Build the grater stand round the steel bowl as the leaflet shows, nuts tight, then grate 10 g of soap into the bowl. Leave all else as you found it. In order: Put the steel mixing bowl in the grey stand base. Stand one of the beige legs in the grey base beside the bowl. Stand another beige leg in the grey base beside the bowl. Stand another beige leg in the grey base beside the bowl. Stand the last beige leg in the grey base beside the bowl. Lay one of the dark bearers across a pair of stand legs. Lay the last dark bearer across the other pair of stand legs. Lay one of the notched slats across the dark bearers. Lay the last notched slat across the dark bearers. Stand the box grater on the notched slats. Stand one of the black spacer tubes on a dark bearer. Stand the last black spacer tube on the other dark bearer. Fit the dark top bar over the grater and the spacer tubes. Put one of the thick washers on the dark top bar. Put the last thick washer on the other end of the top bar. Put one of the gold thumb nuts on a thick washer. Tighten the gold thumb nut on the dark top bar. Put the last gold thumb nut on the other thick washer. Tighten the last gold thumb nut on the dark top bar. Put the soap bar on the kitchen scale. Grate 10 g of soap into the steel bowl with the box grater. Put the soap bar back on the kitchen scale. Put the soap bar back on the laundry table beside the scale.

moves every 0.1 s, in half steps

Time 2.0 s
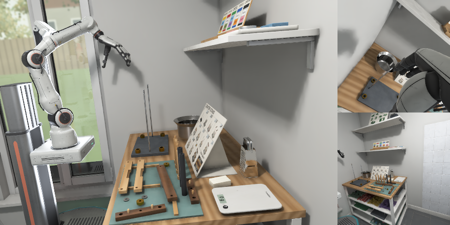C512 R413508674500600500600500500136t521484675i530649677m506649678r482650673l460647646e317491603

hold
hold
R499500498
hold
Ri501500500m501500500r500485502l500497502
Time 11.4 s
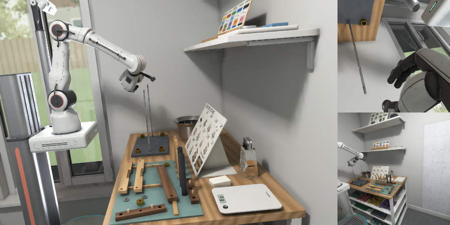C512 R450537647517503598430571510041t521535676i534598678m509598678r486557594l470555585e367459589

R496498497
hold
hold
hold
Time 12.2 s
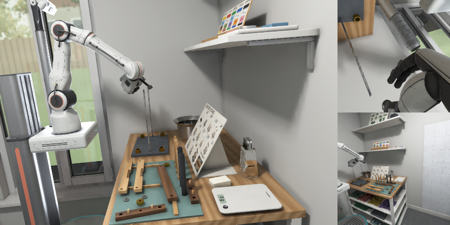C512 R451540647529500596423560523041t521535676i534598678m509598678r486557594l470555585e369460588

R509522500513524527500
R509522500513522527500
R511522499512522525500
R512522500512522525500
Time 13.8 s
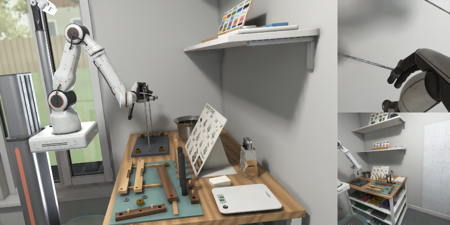C512 R469562649578519559447471579041t521535676i534598678m509598678r486557594l470555585e386465588

R522522506514520529500
R524522505515520526500
R523522503515520526500
R523524503516520528500
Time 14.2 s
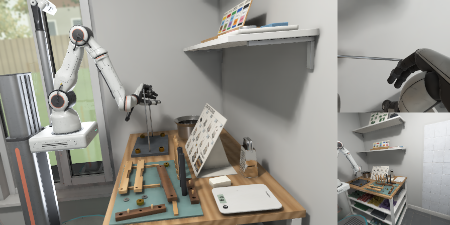C512 R475568650581530550467452581041t521535676i534598678m509598678r486557594l470555585e391467589

R524524505516520528500
R524524505515520526500
R524522505515520526500
R524524505516520528500
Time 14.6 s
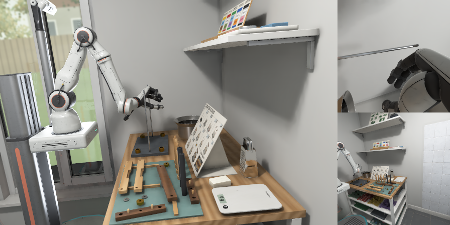C512 R481574650580541542491438578041t521535676i534598678m509598678r486557594l470555585e395469592

R525524504516520525500
R525524504516522525500
R523524503516522525500
R523526503518522524500
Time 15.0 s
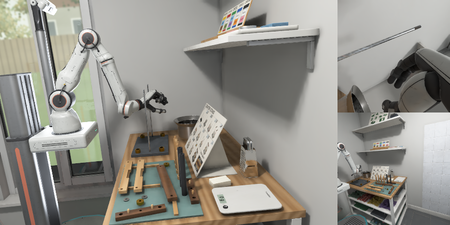C512 R486581651577552536516429569041t521535676i534598678m509598678r486557594l470555585e398471596

R523526503518522524500
R524528505518520524500
R523526503518522524500
R523528503518522524500
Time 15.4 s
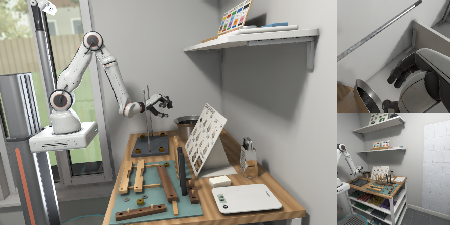C512 R492588652572562532540426553041t521535676i534598678m509598678r486557594l470555585e402474601

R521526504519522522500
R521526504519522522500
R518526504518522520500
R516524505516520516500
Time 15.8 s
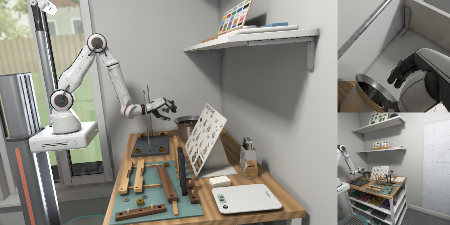C512 R496595652566568531559427535041t521535676i534598678m509598678r486557594l470555585e404477606

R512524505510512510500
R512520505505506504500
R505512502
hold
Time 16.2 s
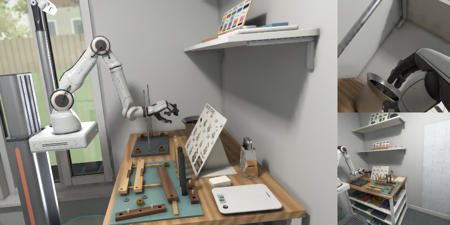C512 R498600653565570531563428529041t521535676i534598678m509598678r486557594l470555585e408480609

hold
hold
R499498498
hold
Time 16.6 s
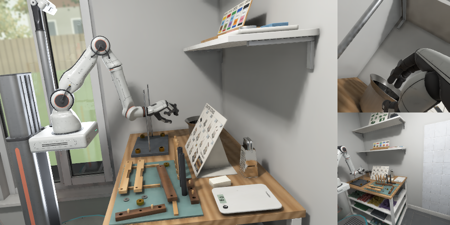C512 R498599654565570531563428529041t521535676i534598678m509598678r486557594l470555585e407480609

hold
R507496496500502500500
R519494494500504500500
R539492487500508500500
R559490483498512501500
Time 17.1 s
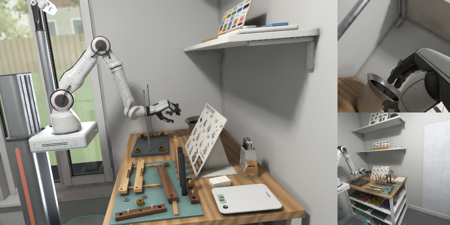C512 R501599653566570529564428528041t521535676i534598678m509598678r486557594l470555585e408481609

R557496484498512501500
R535508492
R514512497
hold
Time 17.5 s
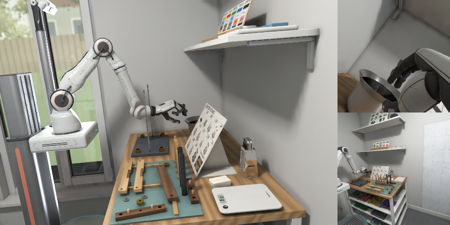C512 R512600650567570525566429525041t521535676i534598678m509598678r486557594l470555585e411483609

R497498499
hold
hold
R504492495
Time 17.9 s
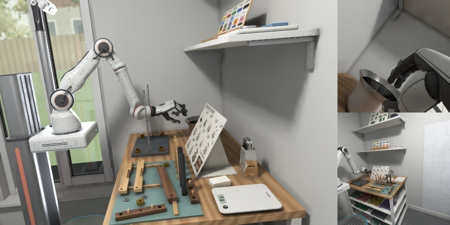C512 R512600650567570524566429525041t521535676i534598678m509598678r486557594l470555585e411483609

R513482490
R517486490
R513504495
R507512501
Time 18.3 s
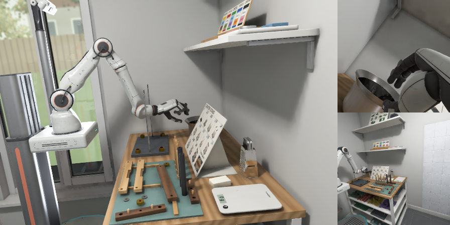C512 R515599649567570524566429525041t521535676i534598678m509598678r486557594l470555585e412484608

R502506499
hold
hold
R499500498t500499500
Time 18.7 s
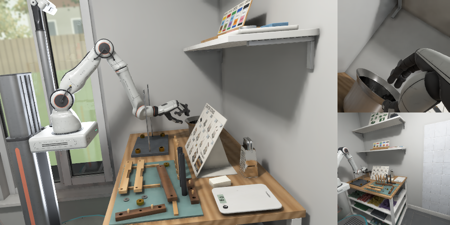C512 R516600649567570524566429525041t521535676i534598678m509598678r486557594l470555585e412484608

R503510501t500501500i500499500m500499500l500500499
R509520504t501509499i499496499m500496499r500500497l501500497
R515530506t500501500i500499500m500499500r500500499l501500500
R516536505t500508499i500496500m500496499r500500498l500500499
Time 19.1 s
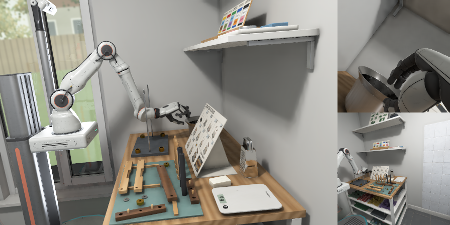C512 R518605650567570524566429525034t522540676i533595677m509595677r486557592l470555583e416488610

R516538505t499497501i500501501m500501501r500500502l500500501
R516538505l500500501
R517538506i500502500
R516536507
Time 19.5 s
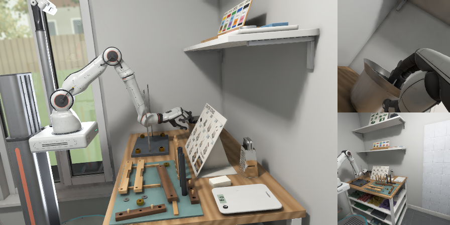C512 R522614652567570525566429525037t521538677i533596678m509596678r486557594l470555585e422496611

R512530505
R508522502
R504512500
hold
